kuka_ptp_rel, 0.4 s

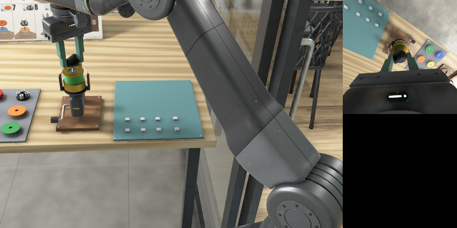R joints -35 56 39 0 85 -168, 662 338 199, 0 0 -100, -39 92 0, 38. Torso joints 502. Base. Camera -300 379 734, 76 -25 -60, -29 -96 4

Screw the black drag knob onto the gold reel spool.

PTP_REL {A1 0.02, A2 0.47, A3 1.21, A4 0.00, A5 -1.67, A6 -0.02}
GRIP(31.8)
